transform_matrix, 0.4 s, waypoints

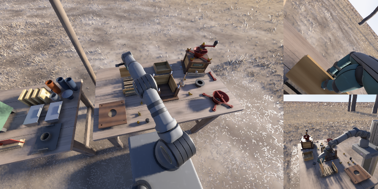R 714 123 931, 6 0 -100, 100 -5 6, 2, tips 12 32 105, 18 46 106, 4 48 105. Base. Head -11 54. Camera 12 145 1526, 57 -12 -81, -20 -98 0
matrix: 0.049 0.997 0.057 0.714 0.999 -0.049 -0.001 0.123 0.001 0.057 -0.998 0.931; gripper: 0.002; thumb: 0.012 0.032 0.105; index: 0.018 0.046 0.106; middle: 0.004 0.048 0.105
base: 0.000 0.000 0.000
head: -0.200 0.948

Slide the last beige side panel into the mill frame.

matrix: 0.491 0.870 0.044 0.675 0.871 -0.491 -0.022 0.082 0.002 0.049 -0.999 1.001; gripper: 0.000; thumb: 0.013 0.042 0.102; index: 0.017 0.040 0.103; middle: 0.004 0.045 0.104
head: -0.200 0.945
